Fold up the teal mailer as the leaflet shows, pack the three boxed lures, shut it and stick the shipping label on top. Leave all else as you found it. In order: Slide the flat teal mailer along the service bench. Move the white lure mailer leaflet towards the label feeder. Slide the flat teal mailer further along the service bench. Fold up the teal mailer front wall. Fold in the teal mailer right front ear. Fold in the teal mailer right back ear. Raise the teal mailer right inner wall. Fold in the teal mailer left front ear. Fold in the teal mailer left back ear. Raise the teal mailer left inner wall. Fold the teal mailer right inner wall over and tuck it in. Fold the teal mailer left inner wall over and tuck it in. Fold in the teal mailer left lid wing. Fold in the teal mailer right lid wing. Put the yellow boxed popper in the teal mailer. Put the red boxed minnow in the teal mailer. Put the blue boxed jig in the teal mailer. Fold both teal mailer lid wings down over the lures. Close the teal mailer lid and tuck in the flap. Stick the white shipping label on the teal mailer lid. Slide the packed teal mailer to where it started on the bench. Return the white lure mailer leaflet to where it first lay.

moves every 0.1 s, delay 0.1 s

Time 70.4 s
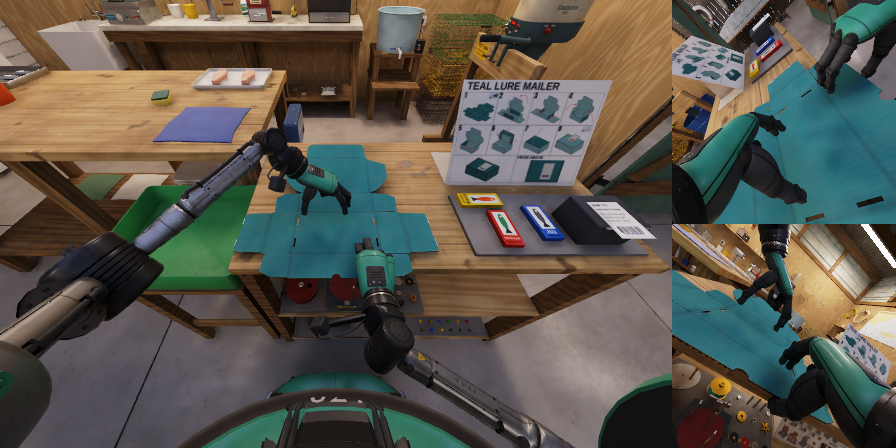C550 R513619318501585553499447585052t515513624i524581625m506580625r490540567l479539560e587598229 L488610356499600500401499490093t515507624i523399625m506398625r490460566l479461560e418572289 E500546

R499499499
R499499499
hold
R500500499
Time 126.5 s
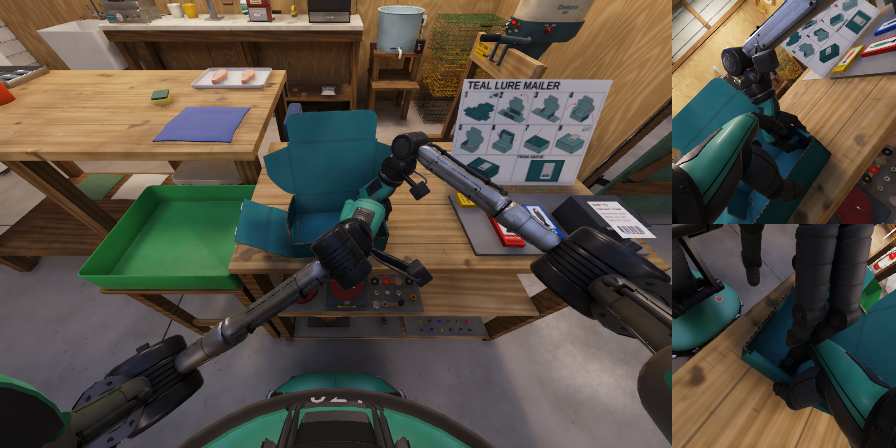C550 R525617349531595503406531486005t516536623i522556623m506556623r490544557l478542550e583569289 L515599328507594534468535412078t515500624i524407625m506407625r490460566l478461559e432600260 E500546

L527504502499486487500e530503493
L521506503499488490500
L511511501
L503515500
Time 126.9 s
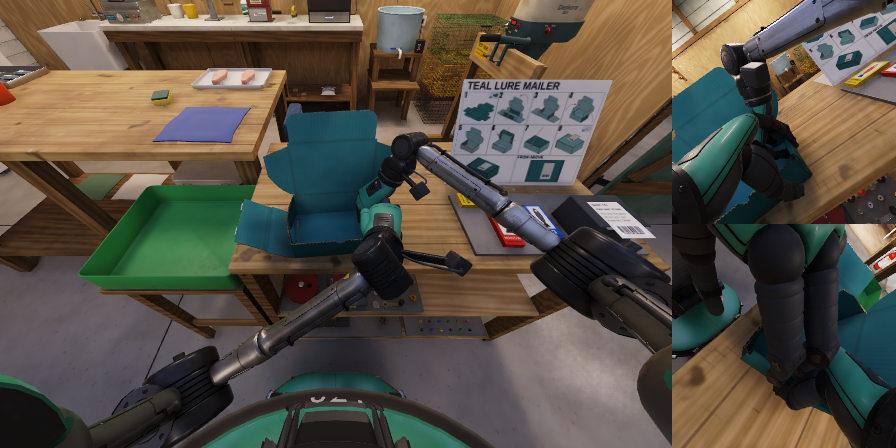C550 R525617349531595503406531486005t516536623i522556624m506556623r490544557l478542550e583569289 L526602329515592535491537407078t515500624i524407625m506407625r490460566l478461559e445602257 E500546

L499515500
L499513500
L500511500
L500510500
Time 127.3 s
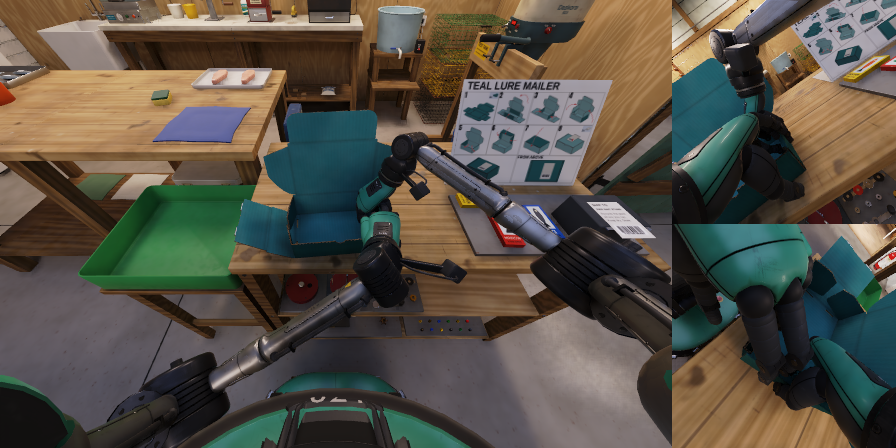C550 R525617349531595503406531486005t516536623i522556624m506556623r490544557l478542550e583569289 L526606329515592536491537408078t515500624i524407625m506406625r490460566l478461559e444602255 E500546

L500512500
L500512501
Lm500504502
Rt499532483i500491496
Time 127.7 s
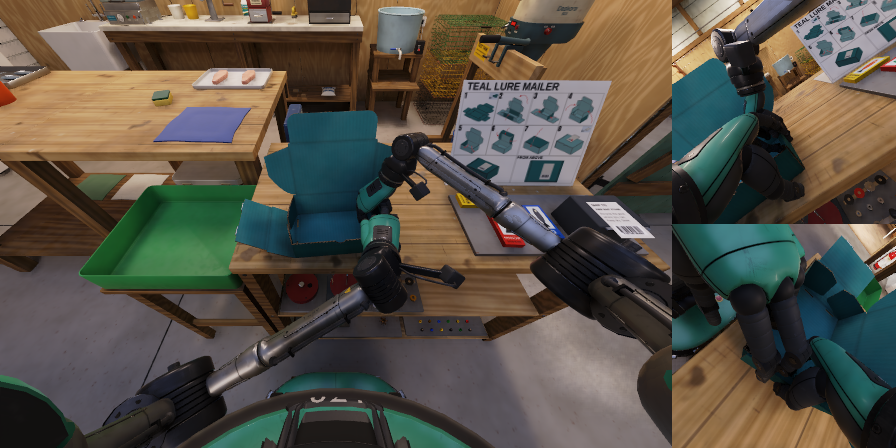C550 R526617350531595503406531487005t516536623i522556624m506556623r490544556l478542550e583569290 L526607329516591538491540409080t515500624i524407625m506403623r490460566l478461559e443603254 E500546

Lm500505503
L500510502m500506503
Rt499517494i499496499m499495498 L500511502m500506503
Rt500500501i499500500m500499500 L500514502m500507503
Rt500499500i499501500m500501500 L500515502
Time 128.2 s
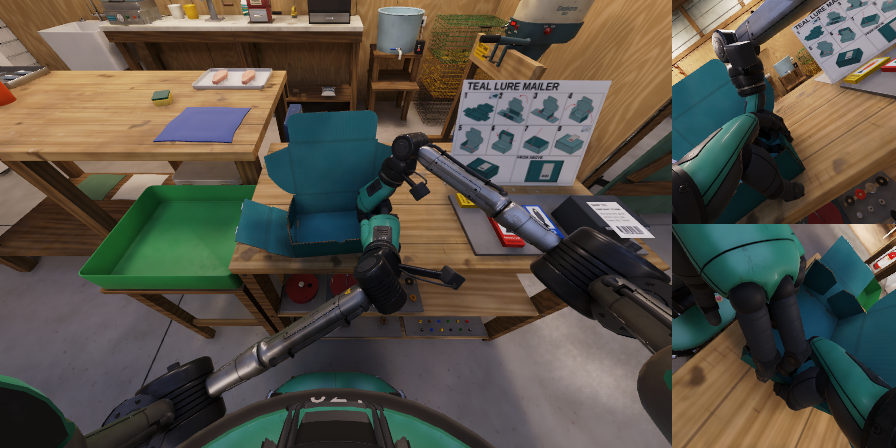C550 R526617350531595503406531487006t516536623i523556624m506556623r490544556l478542550e583569290 L526607329516591539491541409080t515500624i524407625m507404624r490460566l478461559e443603254 E500546

Rt500499500i500501500m500502500 Lm499508503
Rt500499499i500502500m500503500r500501500 Lm499509503
R501501502t501499499i500502500m500503500 Lm499510503
Ri500502500 Lm499511503
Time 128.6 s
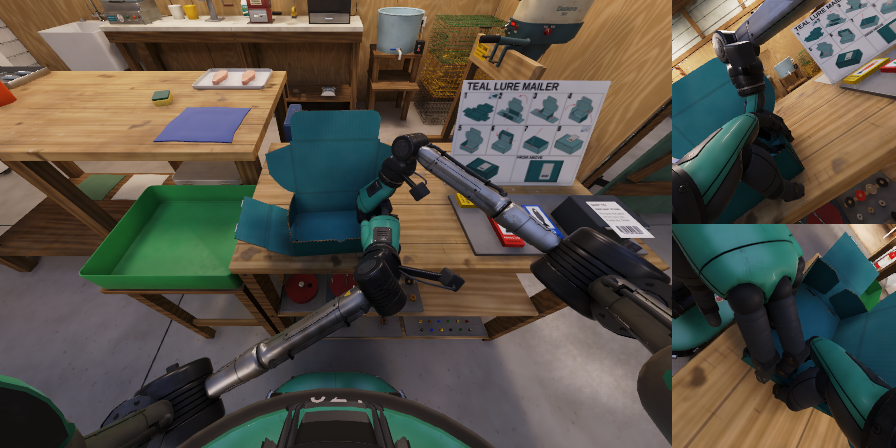C550 R526617349531595503406531487010t515533624i523558624m506558623r490544556l478542550e583569290 L526608329516590540491541409080t515500624i524407625m507403625r490460566l478461559e443603254 E500546

Rm501500500
Rt500495501i500504501m500504501r500498503l500499501 Lm499512502
Ri501505501m500505502r500499503l501498505 Lm498513501
Rt499496501i501505501m500505502r500497506l500498504
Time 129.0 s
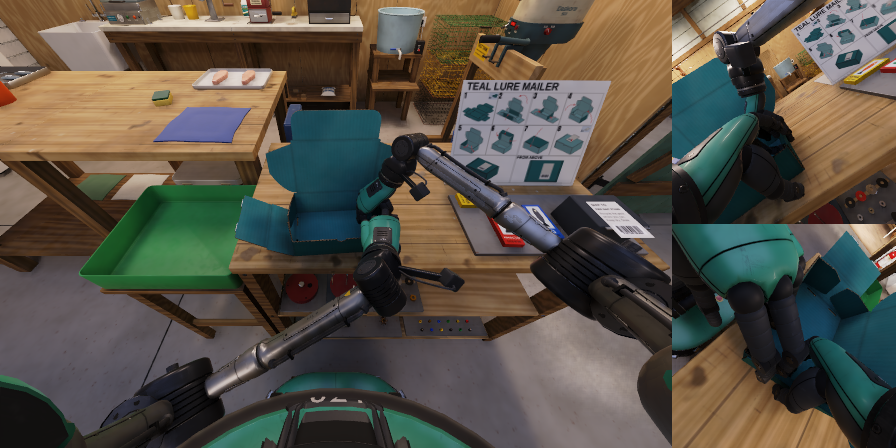C550 R526617349531595503406531487015t516531623i523561624m507561623r490544557l478542551e583569290 L526607329516590540491542410080t515500624i524407625m507403626r490460566l478461559e443603254 E500546

Rm500503501r500499504l500498505 Lm498514501
R500498502499500504500t500497500i500504500m500504500r500497504l500499504
R500492503498500510500i500503500m500503500r500498504l501500504 L500514502m499514501
R502485505498500516500t500497500i500503500m500503500r500499503l501500502 L500509502
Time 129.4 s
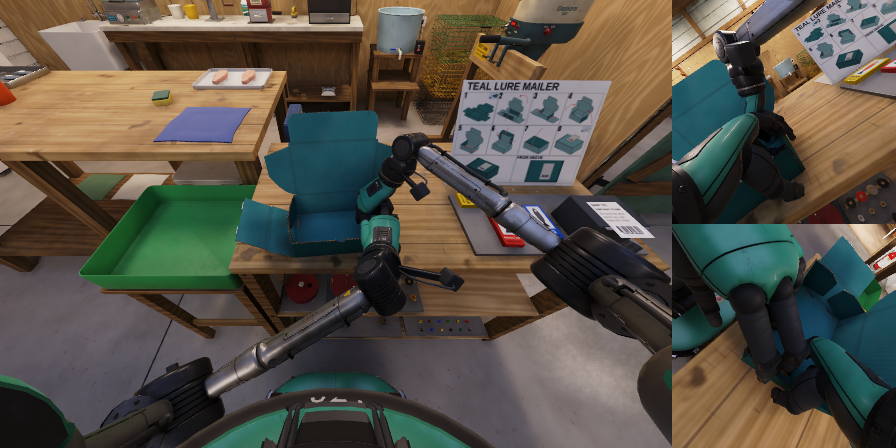C550 R526617349529596503405530487025t515527624i524567625m506567625r490541563l478539557e583569289 L526607329516590540491542410079t515500624i524407625m506404625r490460566l478461559e443603254 E500546

R505477507498500518500r500500502 L500501501m500515501
R505469507498500518500l500500501 L500490498
R503463505497500515500 L501480494m500514500e508497507
R497468501499504510500t500494500i500506500m500506500 L488477494497503499500t500493500i500506500m500502499e493498506
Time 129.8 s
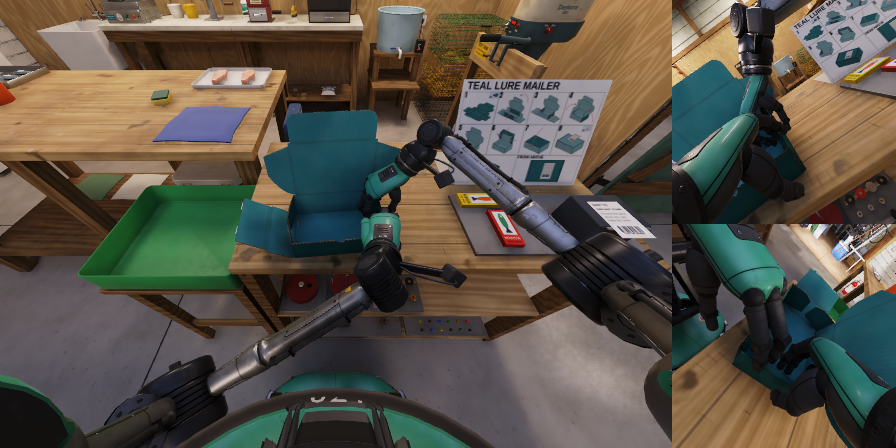C550 R526606351503600500401503486030t515524624i524569625m506570625r490540567l479539560e587569286 L526605327515592536490538408074t515500624i524407625m506416626r490460566l478461559e444602255 E500546

R490482498502510504500t500489500i500511500m500511500r500500499 L465483498496510498500t500487500i500511500m501499499e460496506
R485495496504515500500 L446490502496515498500t500487500i500512500m501504499e435492502
R483499497505516498500i500507500 L440491504497516497500t500488500i500512500m500511500e427486497
R483501497505516498500 L440491505499517497500t500489500i500511500m500511500
